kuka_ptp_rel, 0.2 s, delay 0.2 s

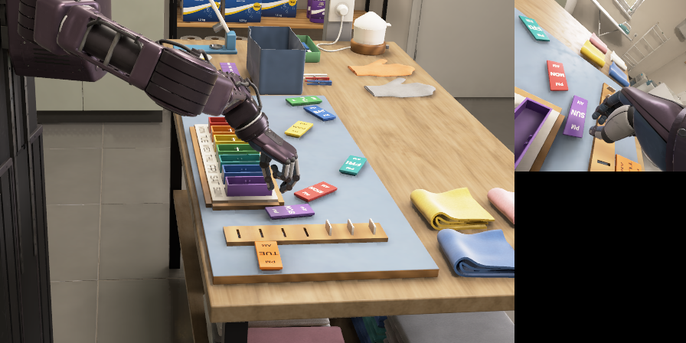R joints 82 37 -112 119 32 -72 99, 469 -72 93, 0 0 -100, 100 1 0, 10, tips 12 28 105, 20 50 105, 5 50 105, -8 33 56, -18 33 50. Torso joints 742. Base. Camera 558 -1537 773, -8 91 -41, 99 11 5

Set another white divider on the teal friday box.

PTP_REL {A1 1.14, A2 1.37, A3 -0.16, A4 -6.60, A5 2.93, A6 9.01, A7 -8.71}
GRIP(13.2)
